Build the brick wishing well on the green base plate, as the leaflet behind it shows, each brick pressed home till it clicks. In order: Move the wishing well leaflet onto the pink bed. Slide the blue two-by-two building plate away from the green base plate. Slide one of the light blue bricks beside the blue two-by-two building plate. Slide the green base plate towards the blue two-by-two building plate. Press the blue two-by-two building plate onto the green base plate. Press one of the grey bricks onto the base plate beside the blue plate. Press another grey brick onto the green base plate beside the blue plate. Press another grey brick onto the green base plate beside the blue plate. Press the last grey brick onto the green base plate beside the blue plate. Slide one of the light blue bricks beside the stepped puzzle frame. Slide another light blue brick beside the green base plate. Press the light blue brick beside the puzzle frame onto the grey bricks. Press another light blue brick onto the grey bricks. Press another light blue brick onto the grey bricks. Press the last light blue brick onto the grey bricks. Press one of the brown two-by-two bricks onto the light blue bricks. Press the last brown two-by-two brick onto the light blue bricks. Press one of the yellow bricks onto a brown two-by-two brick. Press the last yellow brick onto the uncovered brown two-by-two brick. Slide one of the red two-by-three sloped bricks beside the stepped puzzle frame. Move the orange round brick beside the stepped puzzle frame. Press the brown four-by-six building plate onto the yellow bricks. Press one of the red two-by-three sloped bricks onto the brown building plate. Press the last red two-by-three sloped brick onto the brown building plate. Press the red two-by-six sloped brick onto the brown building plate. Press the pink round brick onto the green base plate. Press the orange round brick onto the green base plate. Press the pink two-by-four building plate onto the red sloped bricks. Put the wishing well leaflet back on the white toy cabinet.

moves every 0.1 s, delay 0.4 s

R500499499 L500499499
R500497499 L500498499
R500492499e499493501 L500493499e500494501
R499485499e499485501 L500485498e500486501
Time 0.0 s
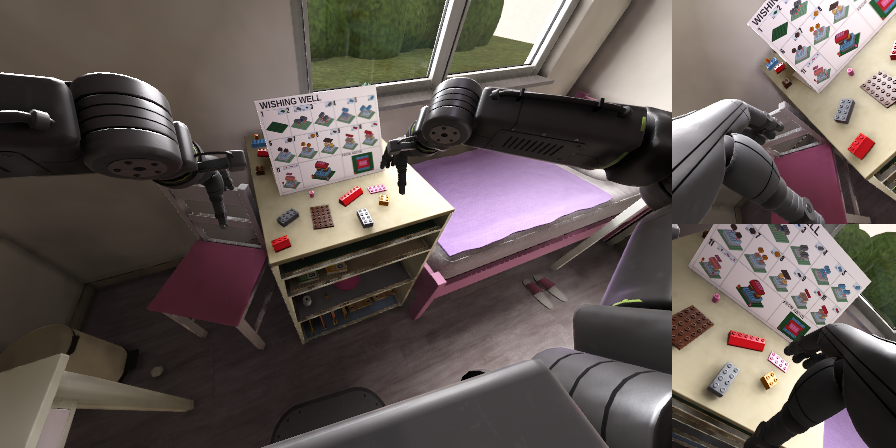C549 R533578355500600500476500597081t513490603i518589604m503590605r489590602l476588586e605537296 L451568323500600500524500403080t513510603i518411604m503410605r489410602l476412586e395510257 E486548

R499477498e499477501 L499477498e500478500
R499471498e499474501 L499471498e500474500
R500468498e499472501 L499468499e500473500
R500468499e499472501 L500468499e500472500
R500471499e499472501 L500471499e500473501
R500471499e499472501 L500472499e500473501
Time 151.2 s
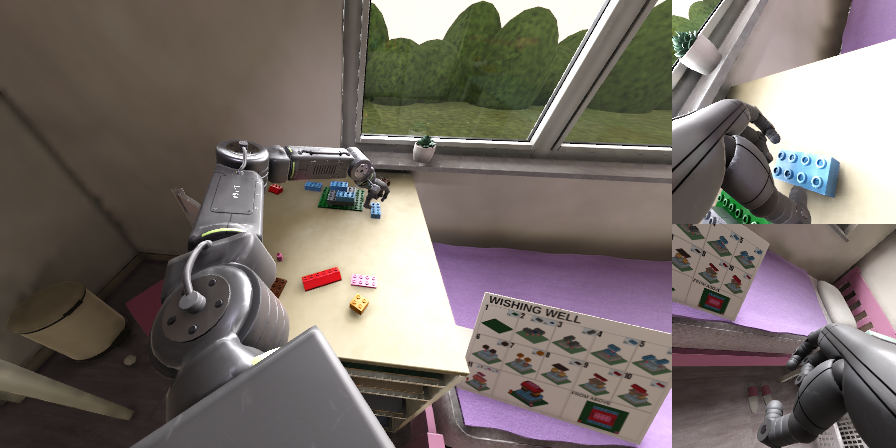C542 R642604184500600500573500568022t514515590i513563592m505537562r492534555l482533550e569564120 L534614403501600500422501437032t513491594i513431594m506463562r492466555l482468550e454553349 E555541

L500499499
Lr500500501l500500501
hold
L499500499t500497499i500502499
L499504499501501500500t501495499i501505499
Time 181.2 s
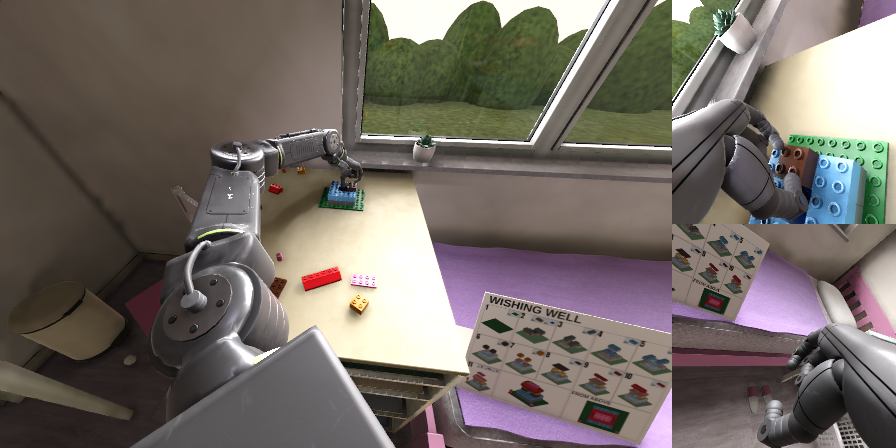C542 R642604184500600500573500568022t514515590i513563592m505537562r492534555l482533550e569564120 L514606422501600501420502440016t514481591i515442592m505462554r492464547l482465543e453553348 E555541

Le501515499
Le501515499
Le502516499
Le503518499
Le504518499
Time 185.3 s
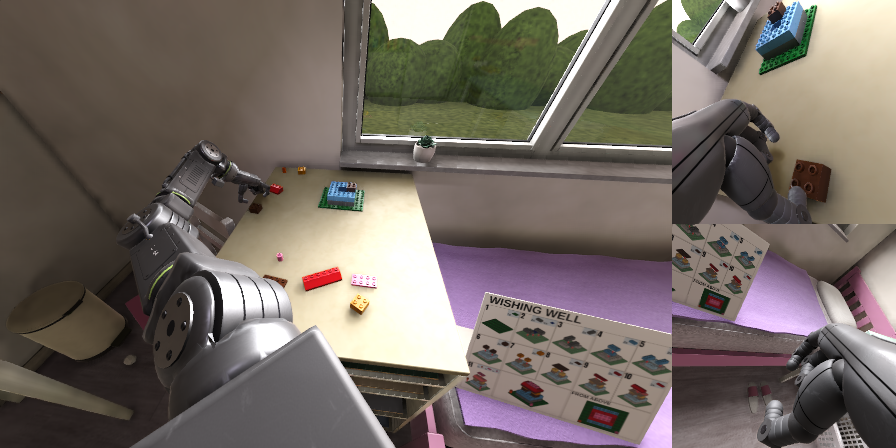C542 R642604185500600500573500568022t514515590i513563592m505537562r492534555l482533550e569564120 L431613407501600500414501449033t513492592i513429593m505463562r492466556l482467550e418574325 E555541

L501504498t500497499i500503499
L501508497t500495499i500505499
L501510497
L500508498i501505500
L500505499t501495499i501505500
L500503499i501505500
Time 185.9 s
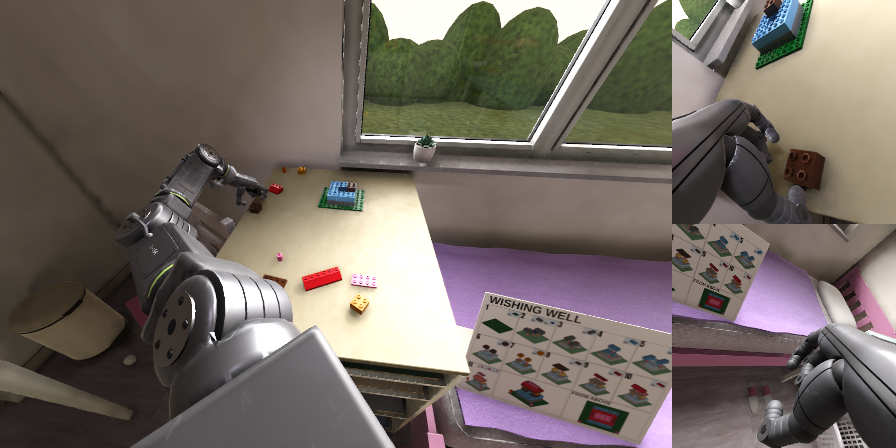C542 R642604185500600500573500568022t514515590i513563592m505537562r492534555l482533550e569564120 L430614407500600500414500449032t513491592i513430592m505463562r492466556l482467550e418573324 E555541

Li501505500
Li500505500
Lt500499500i500505500
Lt500498500i500505500
Lt500499500i500502499
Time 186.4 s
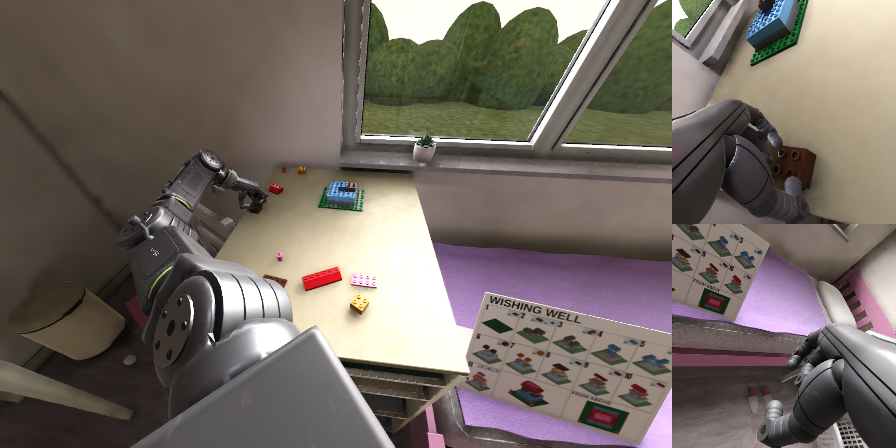C542 R642604185500600500573500568022t514515590i513563592m505537562r492534555l482533550e569564120 L430618406500600500414500449020t513484590i514439592m505463562r492466556l482467550e418575324 E555541

L500499500t500496499i501504498m500500499r500500499l500500499
L504492501m500500498r500500498l500500498
L510482502t500495499i501505498m500500497r500500497
L523472505500499499500i501506498l500500498
L536466509500498500500t500495498i501507498m500500497r500500498
L548467512500498500500t500494497i501508497r500500498l501499498
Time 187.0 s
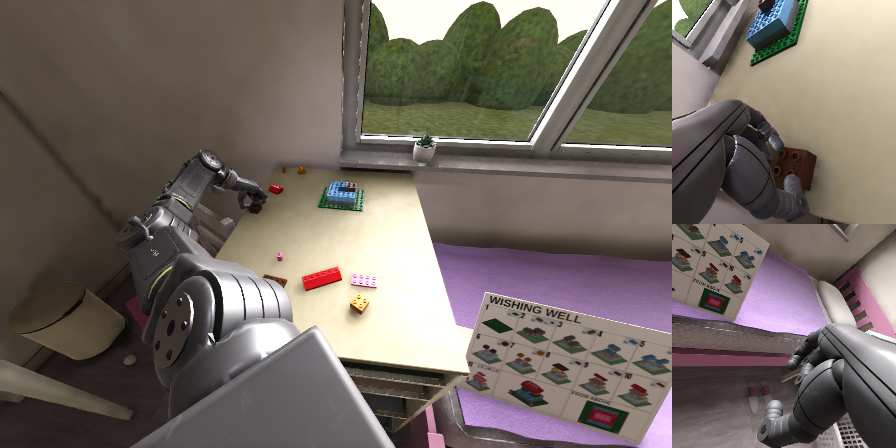C542 R642604185500600500573500568022t514515590i513563592m505537562r492534555l482533550e569564120 L430618406500600500414500449017t514482591i514443592m505463562r492466555l482467550e418575324 E555541

L556472514500498500500e510484514
L560478515500498499500t501493497i502510496m500500497r500500498l501499498
L562484516500497499500
L563488516501497499500t501492497r500500498l500500498
L563492516501497500500t500492497m500499498r500499498
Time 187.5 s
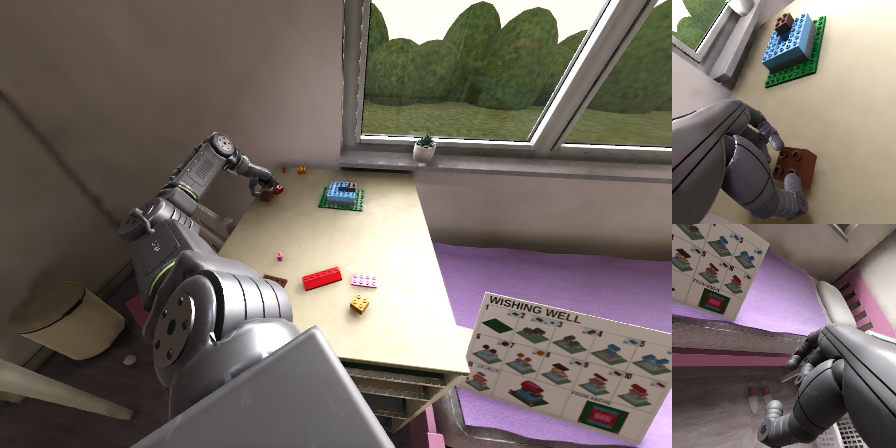C542 R642604185500600500573500568022t514515590i513563592m505537562r492534555l482533550e569564120 L444606410500600500415500447016t514481591i514442592m505463557r492467552l482467546e419572326 E555541

L563495516501497500500
L563499516500497499500
L561502516501497499500
L558506515r500499499l500499499
L548508513501498499500e539472518
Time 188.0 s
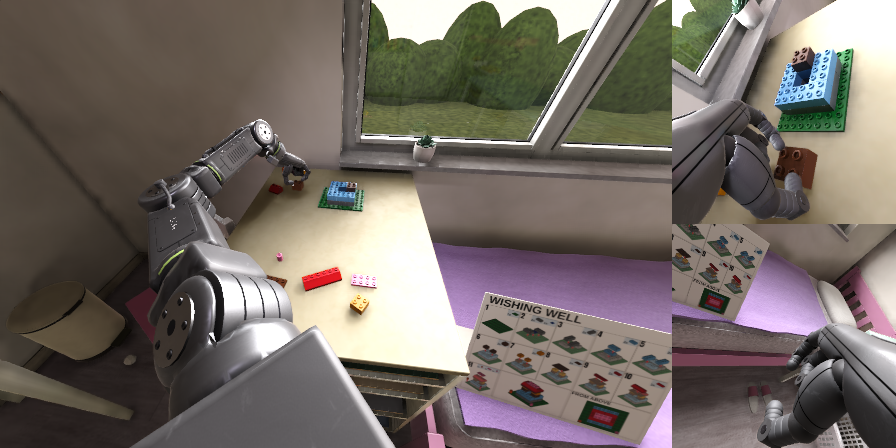C542 R642604185500600500573500568022t514515590i513563592m505537562r492534555l482533550e569564120 L471600417500600500417500444016t515481591i515442592m505462554r492466549l482466544e426564335 E555541

L536509510
L520505506
Li501510496r499499499l500499500
hold
hold
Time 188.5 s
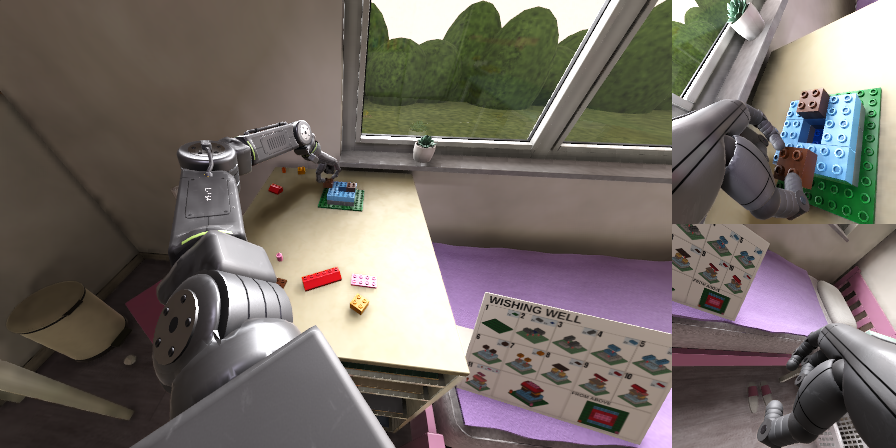C542 R642604184500600500573500568022t514515590i513563592m505537562r492534555l482533550e569564120 L495602423501600500419500441017t514481591i515442592m505462553r492465548l482466543e442551344 E555541

hold
L498502500499502501500
L497504500498504501500
hold
L498502499e505497502
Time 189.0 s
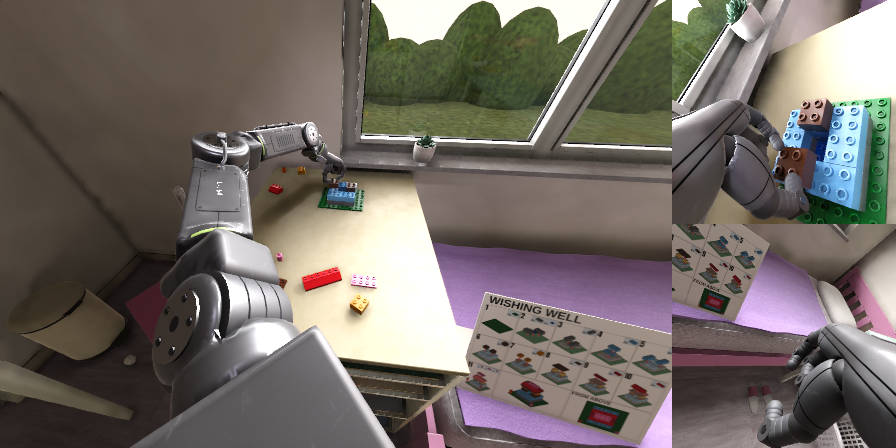C542 R642604184500600500573500568022t514515590i513563592m505537562r492534555l482533550e569564120 L499603424501600501419501441017t514481591i515442592m505462553r491464547l482465543e447548346 E555541

L499502499
L499502499
L501501499
L501501499
L500501500
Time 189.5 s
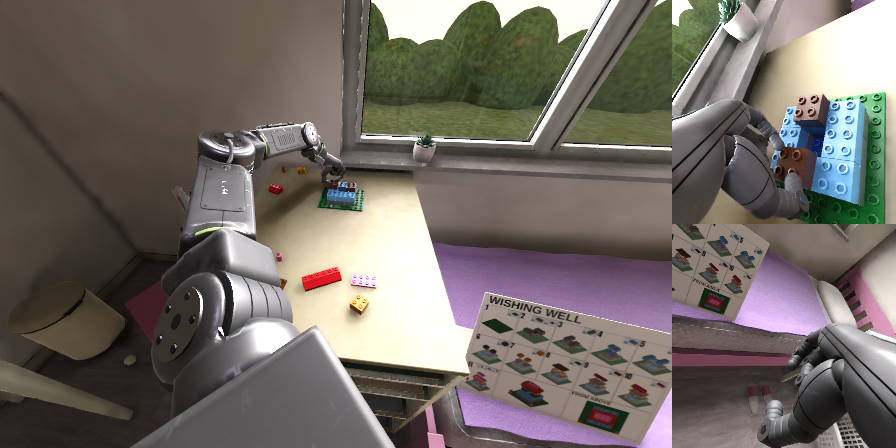C542 R642604184500600500573500568022t514515590i513563592m505537562r492534555l482533550e569564120 L498605424500600499417499444017t514481591i515442592m505462553r491464547l482465543e449548347 E555541

L498501501
L497501499
L498502498
L498506498
L499511499
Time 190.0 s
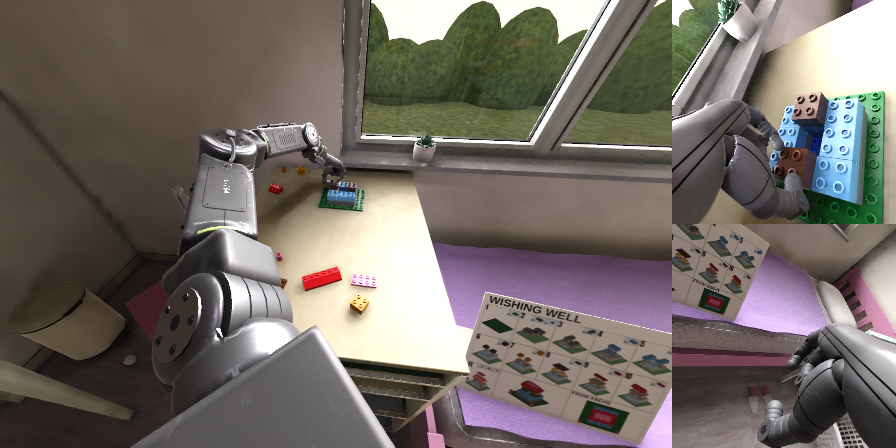C542 R642604185500600500573500568022t514515590i513563592m505537562r492534555l482533550e569564120 L499605424500600499417500444017t514481591i515442592m505462553r491464547l482465543e449547347 E555541

L499515499
L499517500
L499517500
L499515500
L499510501
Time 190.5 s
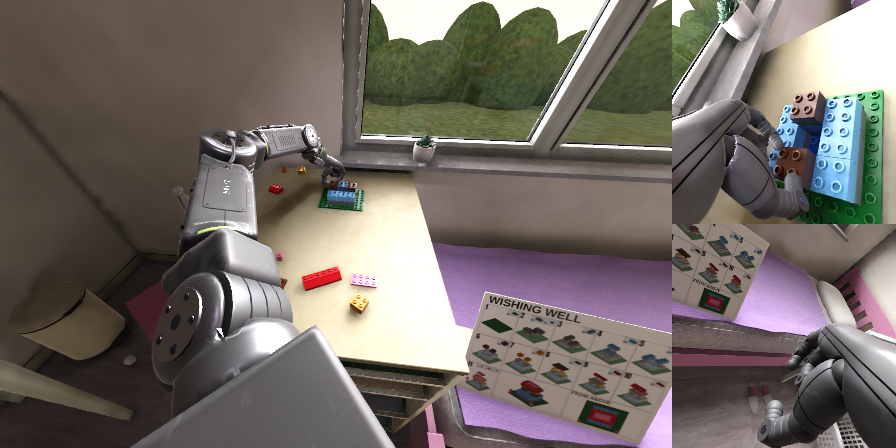C542 R642604185500600500573500568022t514515590i513563592m505537562r492534555l482533550e569564121 L498606425501600499417500444017t514481591i514442592m505462553r491464547l482465543e449548347 E555541

L499504501
L499501501
L499499500
hold
hold
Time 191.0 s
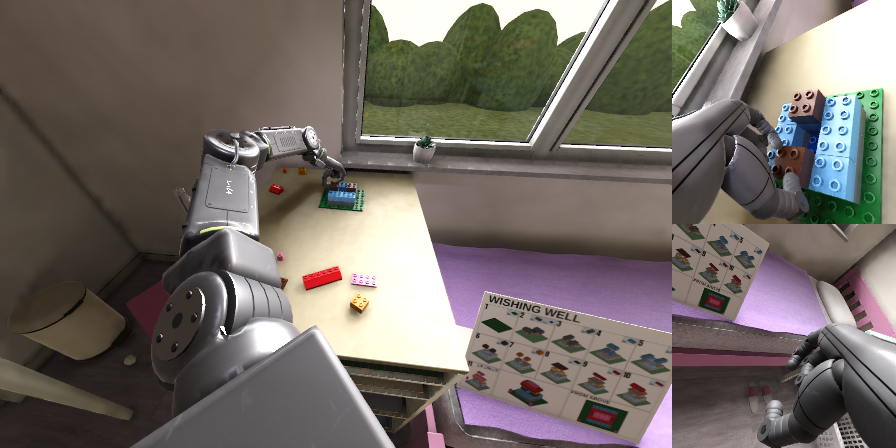C542 R642604185500600500573500568022t514515590i513563592m505537562r492534555l482533550e569564121 L499607425501600499417500444017t514481589i514441590m505462553r491464547l482465543e450548348 E555541

hold
L499499499t500493498i501508498
L499497499t500498499i500503499
L499493499t500501500i500499500
L499486499t500502500
L499476499t500503500i500497500
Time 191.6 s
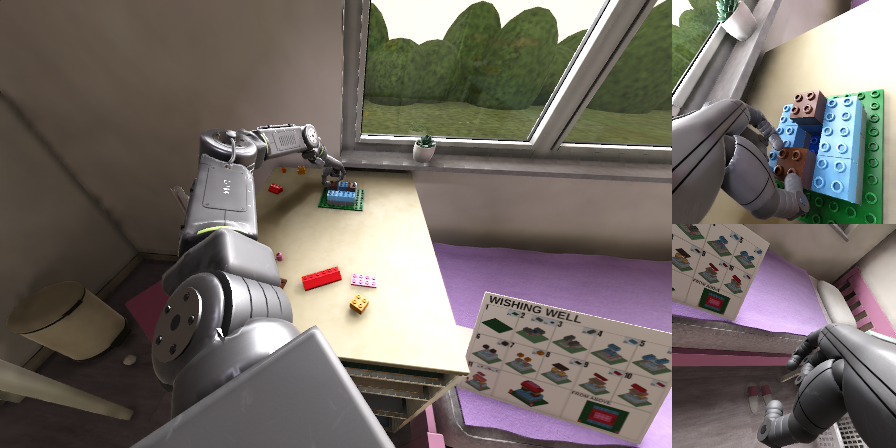C542 R642604185500600500573500568022t514515590i513563592m505537562r492534555l482533550e569564120 L498606424500600499417500444017t514482591i515442592m505462553r491464547l482465543e449548347 E555541

L497471500500499501500t499503500i499495500m500501504r500500501l500500502
L485478504502497506500m500501506r500502505l500502504
L471490508503494512500m500501506r500501504l501503504
L459498512505490515500t500500499m500500505r501503504l501502504
L454498514505488515500r501502503l500500502
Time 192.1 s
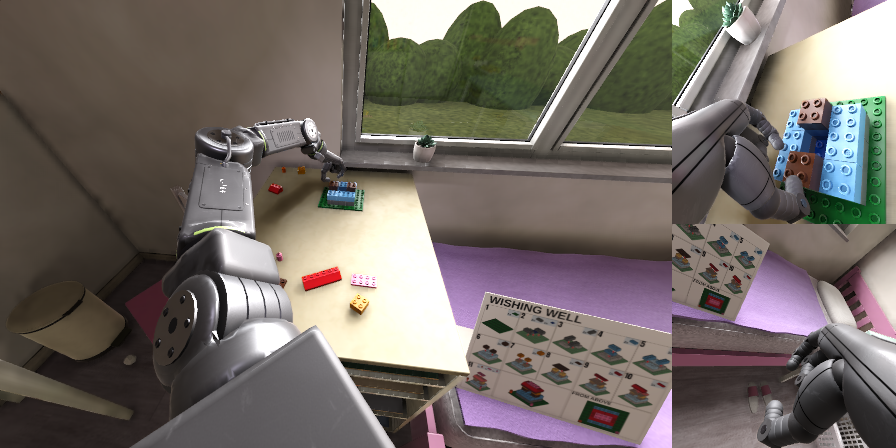C542 R642604184500600500573500568022t514515590i513563592m505537562r492534555l482533550e569564120 L498601424500600499417499444020t514484591i514440592m505462553r491464547l482465543e448547346 E555541

L450495515506486514500m500500502l500500502
L448493515507485512500
L445491515508483510500r499499502l501500502
L443491514509481508500
L441493513509479506500l500500501
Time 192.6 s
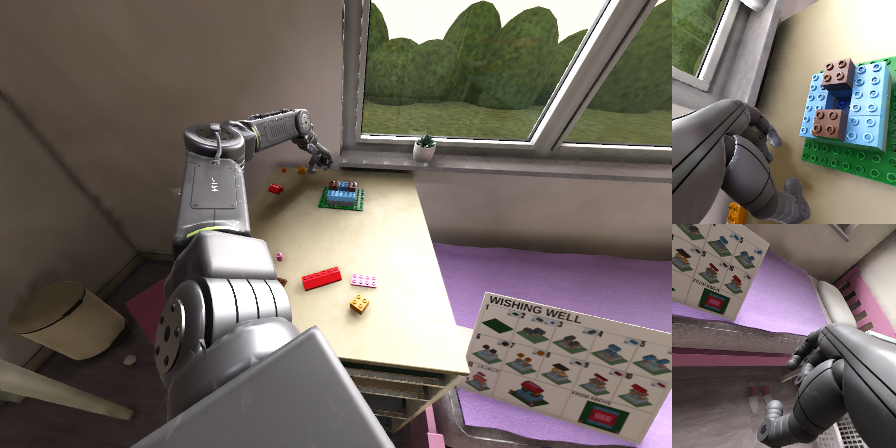C542 R642604184500600500573500568022t514515590i513563592m505537562r492534555l482533550e569564120 L484597429483599503426490434022t514485590i513437592m505463561r492467553l482467548e446545345 E555541

L441497511509478504500
L445502510508478502500
L452506508508478500500
L461510506507479498500
L469513505507480497500
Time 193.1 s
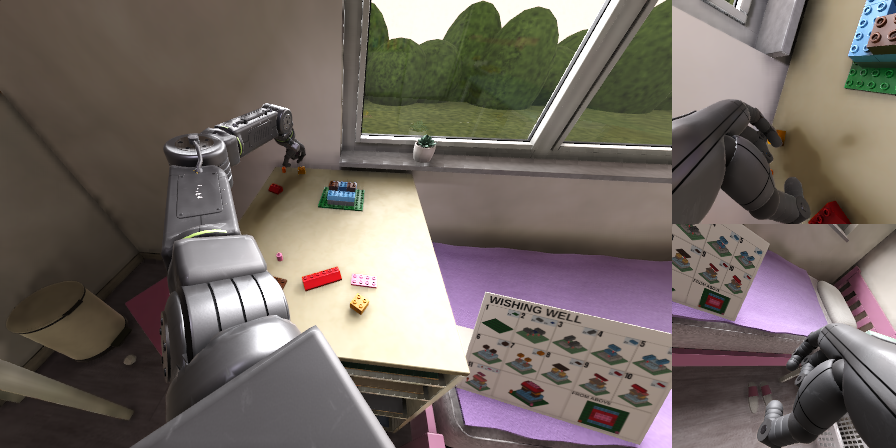C542 R642604184500600500573500568022t514515590i513563592m505537562r492534555l482533550e569564120 L462593435471595508445490417022t514485590i513437592m505463562r491467555l482467550e439548343 E555541

L479516504506482496500
L488517505505484495500
L499517505505486494500e502488503
L506516506504487493500e507470506
L513514506504488492500e515463508
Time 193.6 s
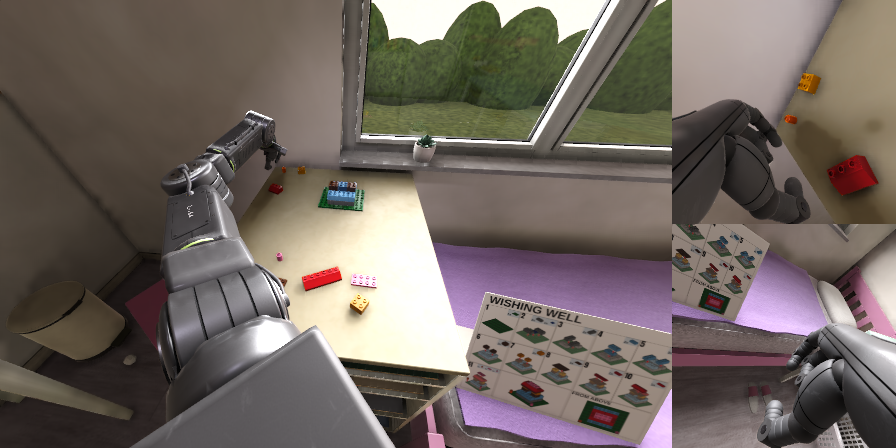C542 R642604185500600500573500568022t514515590i513563592m505537562r492534555l482533550e569564120 L442597439470595508476501403022t514485590i513437592m505463562r491467555l482467550e435560340 E555541

L519512507504489492500
L527508508504491492500
L532506508504493492500
L535502508504494492500
L534499507504495493500
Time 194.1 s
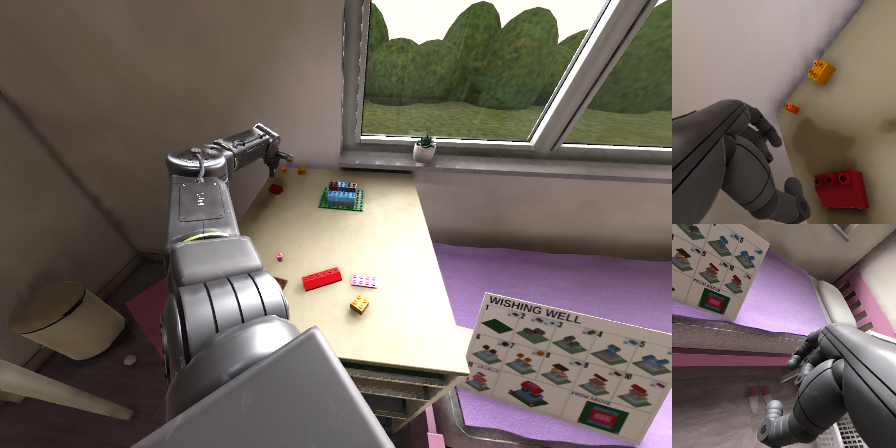C542 R642604185500600500573500568022t514515590i513563592m505537562r492534555l482533550e569564120 L443605442477597508497508400022t514485590i513437592m505463562r491467555l482467550e437554342 E555541

L524498505503497495500
L513498502
hold
hold
hold
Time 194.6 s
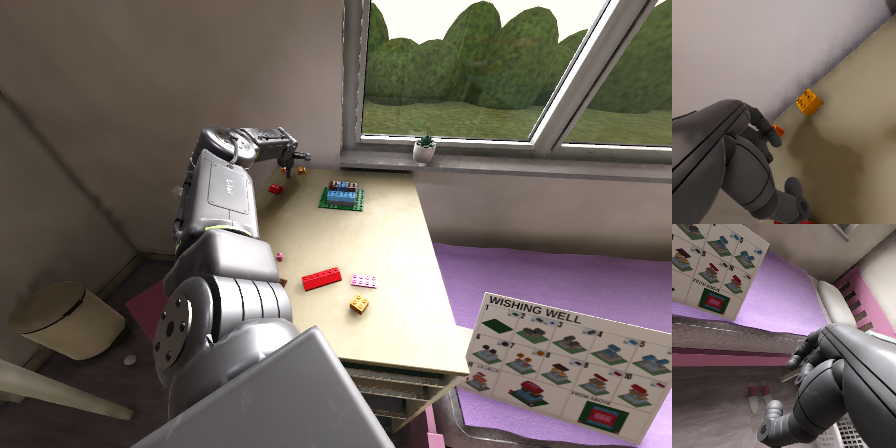C542 R642604184500600500573500568022t514515590i513563592m505537562r492534555l482533550e569564120 L457607446487598512509513401022t514485590i513437592m505463562r491467555l482467550e448547346 E555541

hold
hold
hold
L498498498
hold
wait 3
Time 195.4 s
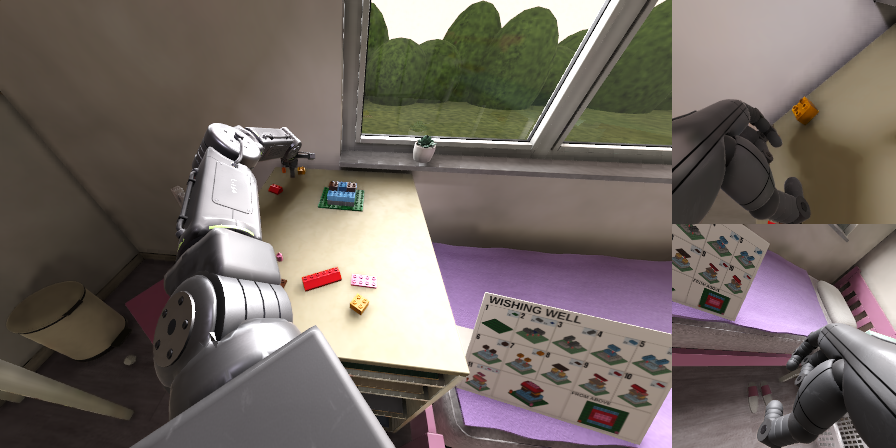C542 R642604184500600500573500568022t514515590i513563592m505537562r492534555l482533550e569564120 L459606446488598513509514401022t514485590i513437592m505463562r491467555l482467550e450546347 E555541

B498502498
B491506493
B480513485
B470520477
B461526470
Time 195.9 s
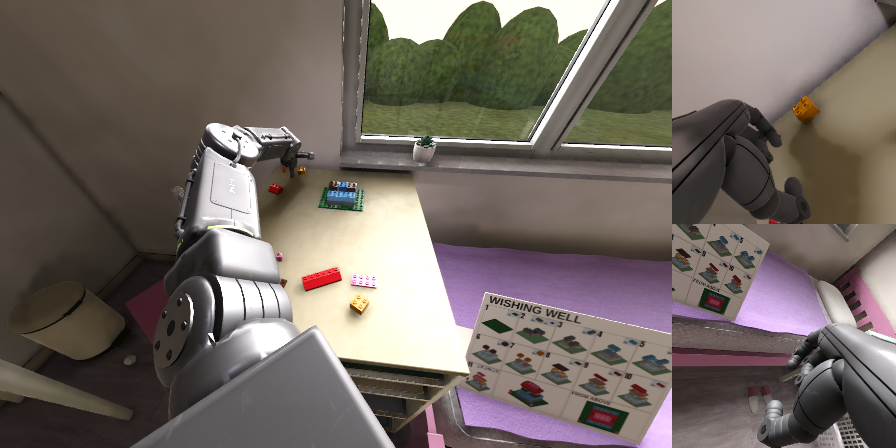C542 R642604184500600500573500568022t514515590i513563592m505537562r492534555l482533550e569564120 L459606446488598513509514401022t514485590i513437592m505463562r491467555l482467550e449546346 E555541

B455531465
B450535461
B447537458
B446537458
B448536459
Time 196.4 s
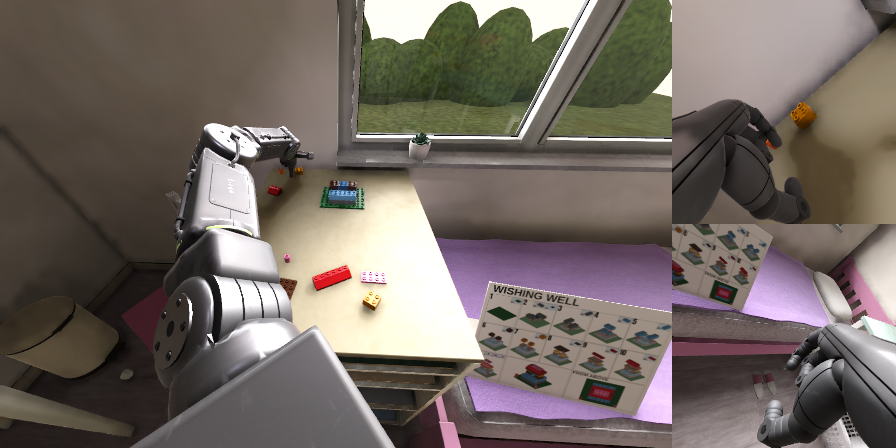C542 R641604184500600500573500568022t514515590i513563592m505537562r492534555l482533550e572564121 L458606446488598513509514401022t514485590i513437592m505463562r491467555l482467550e449546346 E555541

B451534462
B456531465
B463525471
B472519478
B481512486
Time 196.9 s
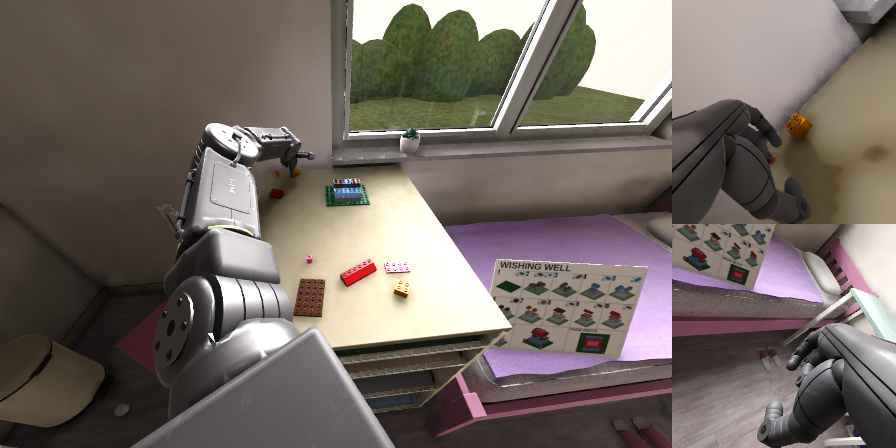C542 R642604185500600500573500568022t514515590i513563592m505537562r492534555l482533550e574564122 L459606446488598513509514401022t514485590i513437592m505463562r491467555l482467550e451546346 E555541

B492506493
hold
hold
hold
hold
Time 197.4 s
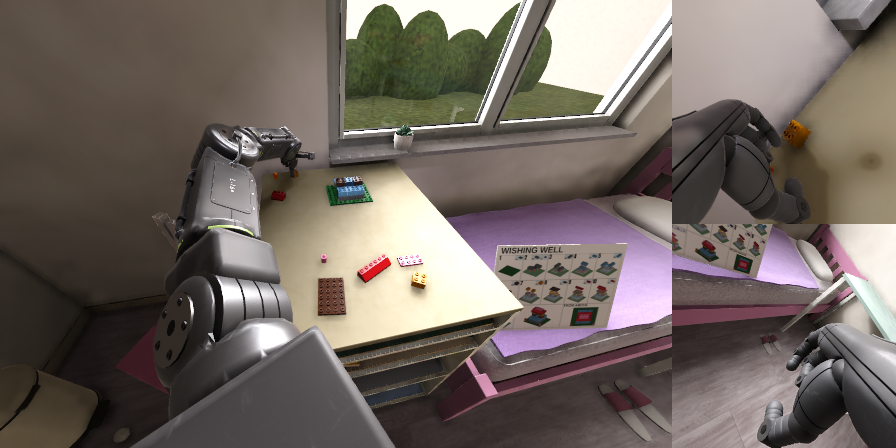C542 R642604184500600500573500568022t514515590i513563592m505537562r492534555l482533550e571564120 L459606446488598513509514401022t514485590i513437592m505463562r491467555l482467550e451546347 E555541

hold
L498499499
L496497500
L490493500501499501500
L481488500502498501500
